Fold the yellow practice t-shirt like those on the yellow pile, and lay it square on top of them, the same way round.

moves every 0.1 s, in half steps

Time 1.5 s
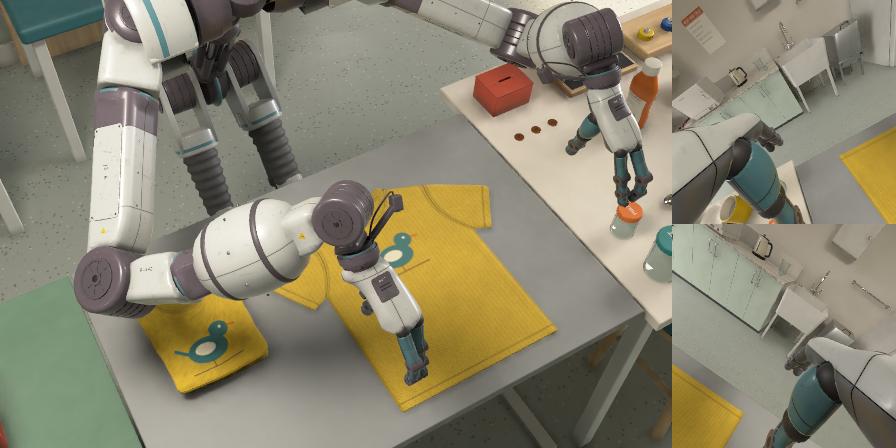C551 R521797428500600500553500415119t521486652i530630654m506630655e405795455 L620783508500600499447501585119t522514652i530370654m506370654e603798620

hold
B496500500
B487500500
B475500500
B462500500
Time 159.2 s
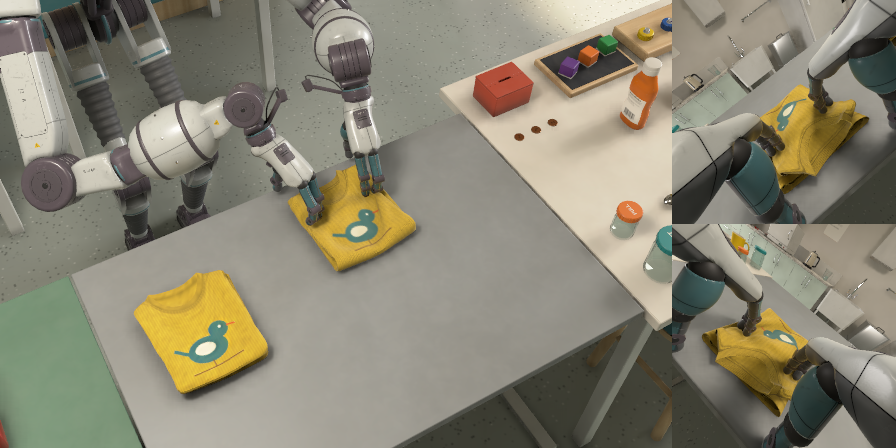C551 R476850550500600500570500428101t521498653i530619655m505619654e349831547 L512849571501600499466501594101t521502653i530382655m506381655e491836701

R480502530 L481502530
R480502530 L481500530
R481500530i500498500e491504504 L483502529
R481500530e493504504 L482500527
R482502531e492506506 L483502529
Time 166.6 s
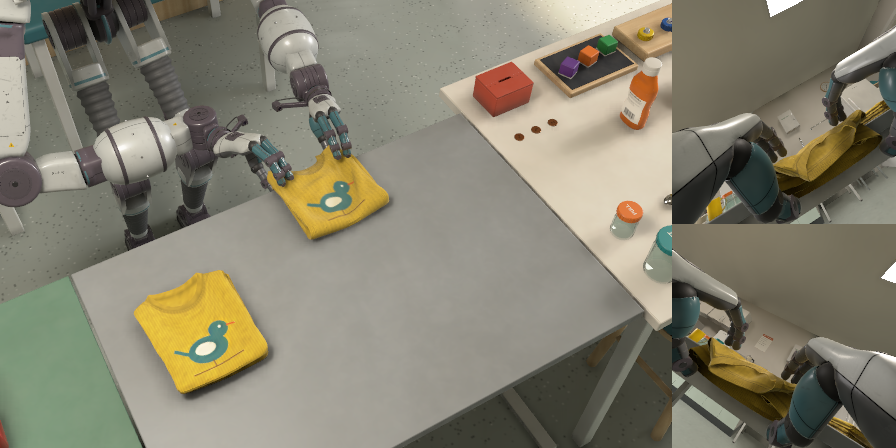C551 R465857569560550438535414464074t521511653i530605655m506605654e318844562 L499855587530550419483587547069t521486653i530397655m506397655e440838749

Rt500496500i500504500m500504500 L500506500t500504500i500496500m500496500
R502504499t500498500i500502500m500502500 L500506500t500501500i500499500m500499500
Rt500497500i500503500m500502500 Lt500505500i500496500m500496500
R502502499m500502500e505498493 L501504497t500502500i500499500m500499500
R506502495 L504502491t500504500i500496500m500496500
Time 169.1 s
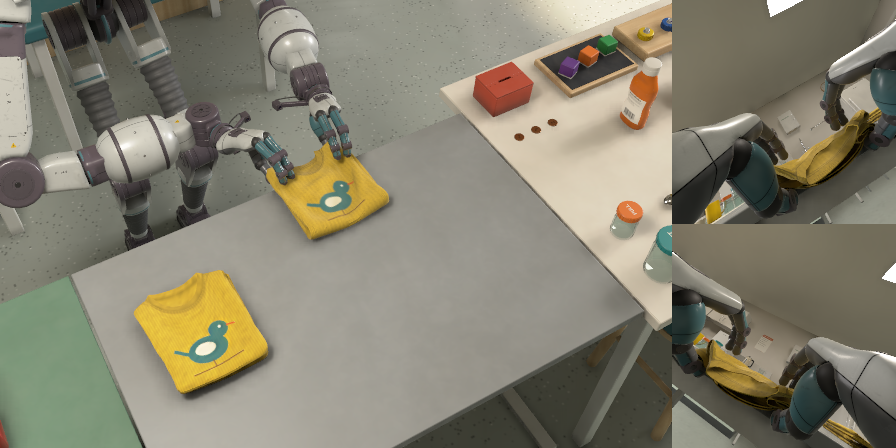C551 R467853568560550438535414464043t521527653i530590654m506591655e320844561 L499852585530550419483587547051t521476653i530406655m506404654e440840747

R499496503t500501500i500498500m500498500 L497496504t500496500i500505500m500505500
R499496503t500504500i500499500 L499494503i500504500m500505500
R498494501t501510499i500496500m500497499 L499494503t500496500i500504500m500505500
R498494501t500502500i500498500m500497500 L498494501t500497500i500503500m500505500
R498496501t500503500i500498500m500498500 L498496501t500497499i500503499m500501500
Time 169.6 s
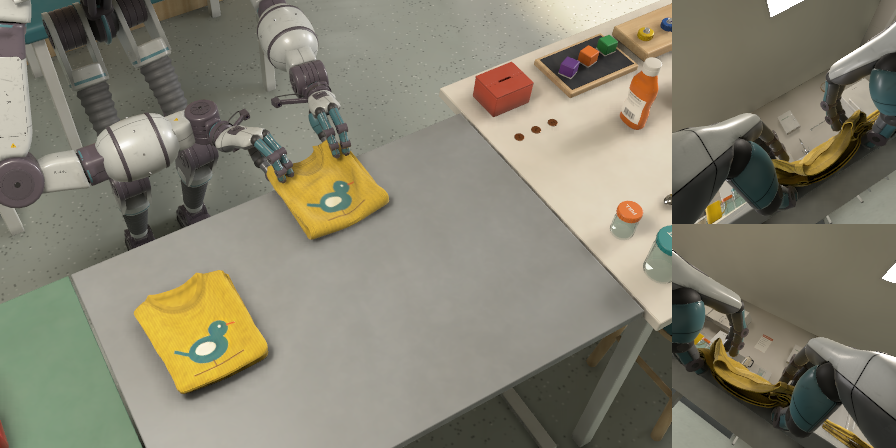C551 R467852568560550438535414464034t522533653i530587654m506588654e320844561 L499851586530550419483587547039t522471653i530413655m506412654e440839748

Rt500510498i500493499m500495499 Lt501488498i500509498m500503499
Rt499500500i500499500m500499500 Lt499500500i500501500m499500500
Rt500496500m500499500 Lt500495500i500503500m500503500
R500498500i500502501 Lt501489497i500507498m500505499
Rt500497501 L500498500t501487497i500509498m500506499
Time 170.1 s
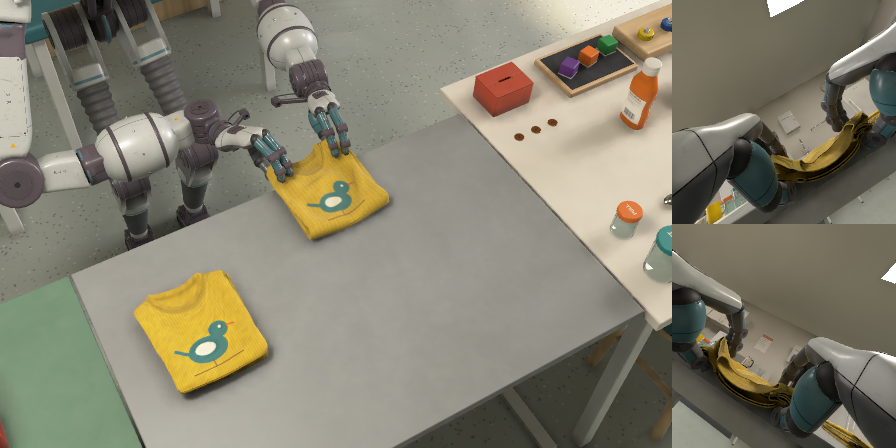C551 R467852568560550438535414464033t522532653i530585654m506585654e320844561 L499851586530550419483587547024t522463652i530420653m506415654e440839748

Lt500494498i500505499
Lt499502501i500500501
Lt499505502i500498501m500500501
Lt499505502i500498501
hold
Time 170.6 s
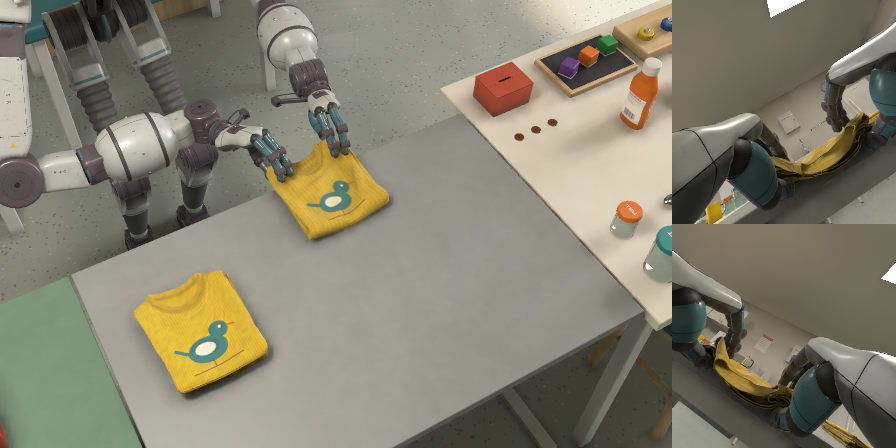C551 R467852568560550438535414464034t521531653i530585655m506585654e320844561 L499850586530550419483587547019t522461652i530423653m506419654e440839748

hold
Lt500501500m500501500
hold
Rt500502500i500499500 Lt500501500
Rt500505499i500497499 Lt500502501i500498501m500499501
Rt500501500i500499500m500499501 Lt500504501i500495501m500498501
Rm500498500 Lt500504500i500495500m500497500
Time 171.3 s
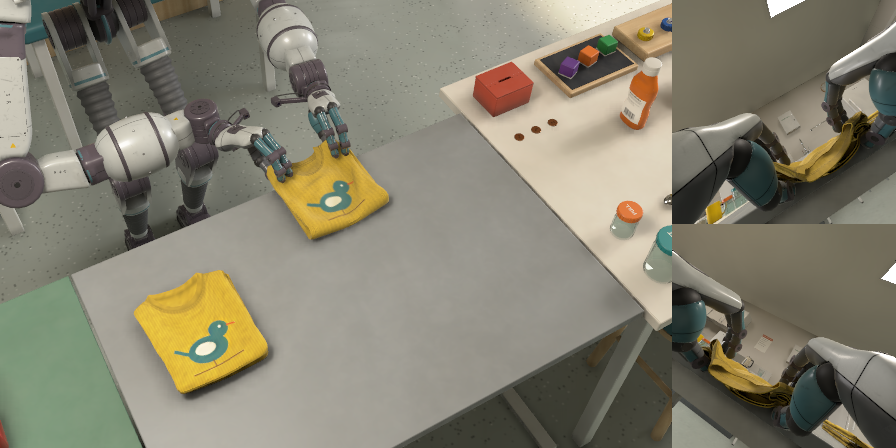C551 R467852568560550438535414464030t522533653i530583655m506585655e320844561 L499850586530550419483587547026t521465653i530419655m506418655e440839748

Rt500499500 Lt500503500i500496500
hold
Ri500499500 Lt500498500m500501500
Rt500507499i500495499m500498500 Lt501492498i500504499m500503499
Rt501515497i500490498m500496499 Lt501485497i500509498m500505499
Rt502520494i500487496m500494498 Lt502483495i500511497m500506498
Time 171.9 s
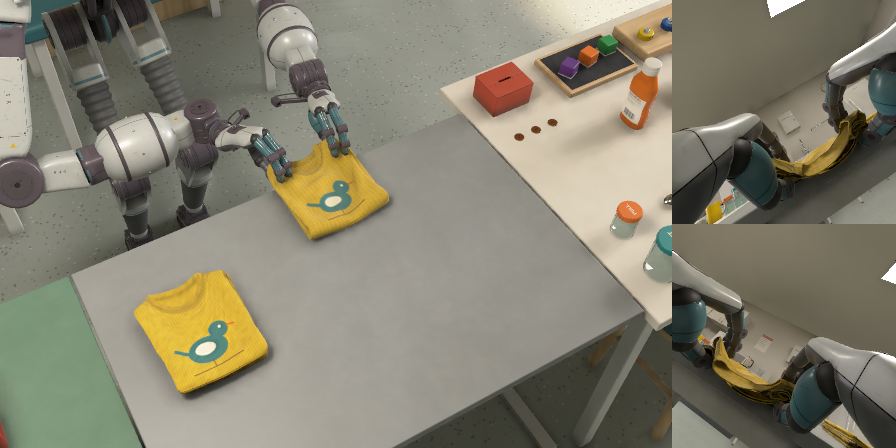C551 R467852568560550438535414464016t522543651i530577653m506580654e320844561 L499850586530550419483587547015t522457651i530423653m506420653e440839748

Rt502520494i500487496m500492498 Lt502481494i500512496m501507498
Rt501512497i500492498 Lt501485495i500510497m501506498
Rt502516494i499488496m500494498 Lt501483494i500512496m500506498
Rt501515495 Li499513496m500506498
Rt501516494i499487496m500495499 Lt501481492i499515495m500507498
Rt501515494 Lt501482493
Rt502520492i500483495m500493498 Lt502480492i500516495m500507498
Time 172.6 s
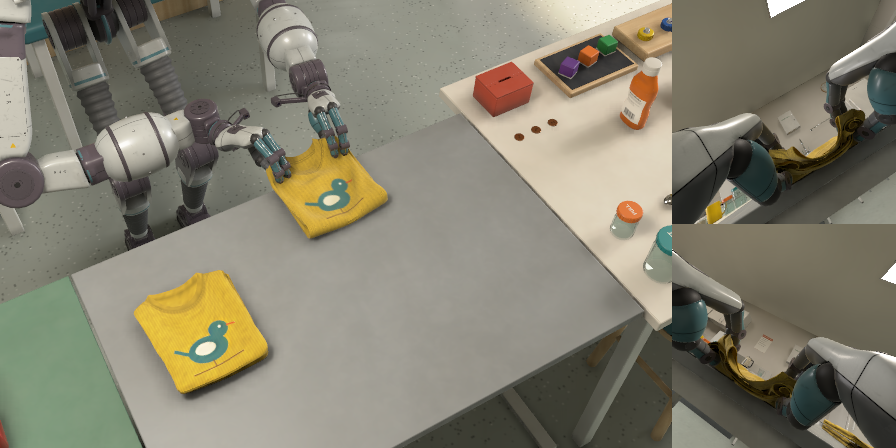C551 R467852568560550438535414464005t522548651i529573653m506573653e320844561 L499850586530550419483587547004t523450650i529426653m506426652e440839748

Rt502521491i500483494 Lt502479492i500517495
Rt503523490i500482493m501493497 Li500518494m501508498
Rt503524490i500482493m501493497 Lt502477491i499519493m501508497
Lm501509497
Ri500481493m500492497 Lt502476490
Rt502525490i499481493 Li500520493
Lm500509496
hold
Rt503526489i500480492m501492497 Lt502475489i501521492
hold
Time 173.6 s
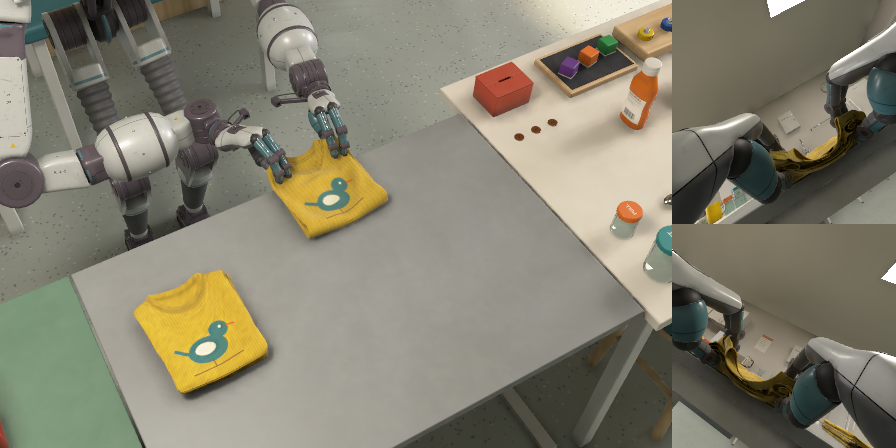C551 R467852568560550438535414464004t523548651i531573654m506572653e320844561 L499850586530550419483587547003t523451651i530427654m506428653e440839748

hold
Rt502526489m500491496 Lm501509496
hold
hold
Ri498479492
hold
hold
Rt502527489
hold
hold
Rt502527488m500491496
hold
hold
Ri498478491
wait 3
R501492497 L501492497501500502500
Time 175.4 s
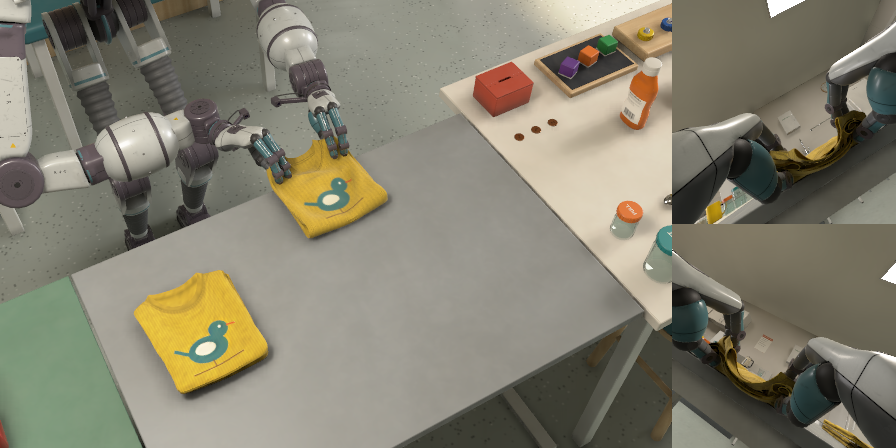C551 R467852568560550438535414464003t523548652i529573654m505571653e320844561 L499850586530550419483587547003t524451651i531427654m507428653e440839748

R504484494501500502500 L504484494
R506474490504500503500 L506474490503500501500
R507470487504500504500e511492486 L507470487505502502500
R508460485504502504500e513490482 L510462484507502501500
R511454481504502504500e515488481 L512456480508502503500
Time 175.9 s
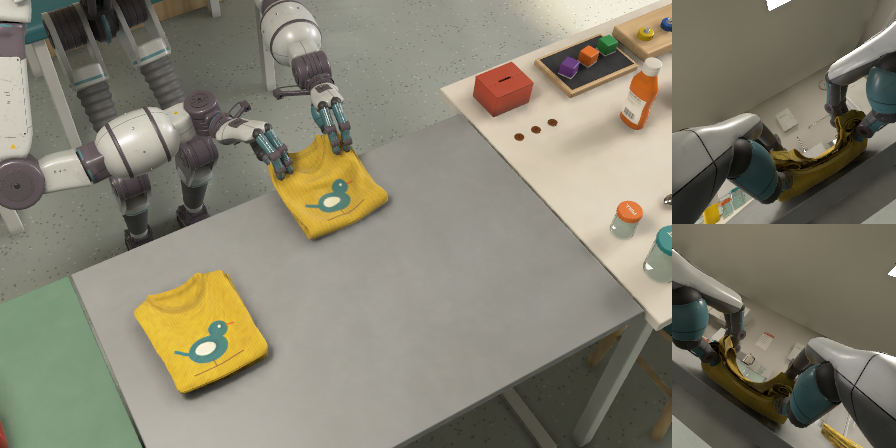C551 R468844565558554439538416461003t523548652i529573654m505571653e322842558 L501843583529554421482584551003t524451651i531427654m507428653e443840746

R513448478507502505500e518488482 L513448478508500503500t501474489
R515444472507502505500e521486478 L514442475508500503500
R518436469507500505500e527482473 L516436470508502503500
R519432466508500507500e529478470 L518434464511502504500
R519430461508500507500e532476466 L519432461511500504500
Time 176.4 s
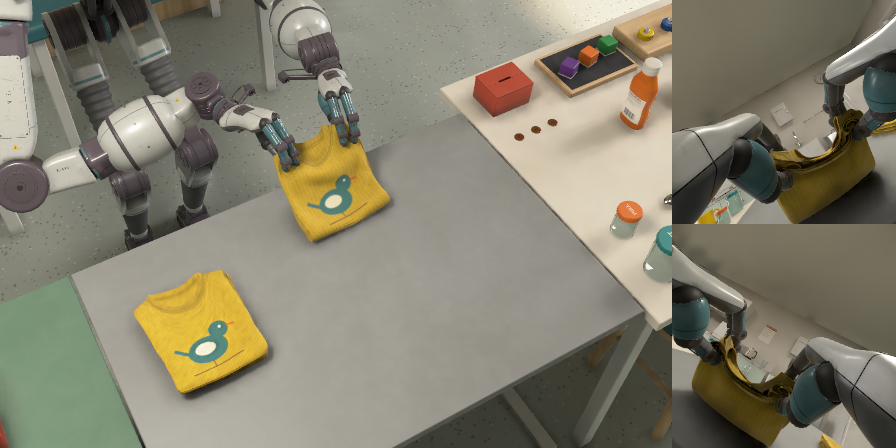C551 R473828558554561442542421455003t523548652i529573654m505571653e328838552 L505827575526561425480579558003t524451651i531427654m507428653e452842738

R518430460508500507500t503528488e532472466 L518430460511500504500
R516428456506500508500e532468461 L518430455510500502500
R516424452506500508500m501491497e531462460 L516426452508500503500
R514428448508500507500e529460459 L512428449509500504500
R511428447508500507500e526458458 L511428445511500504500
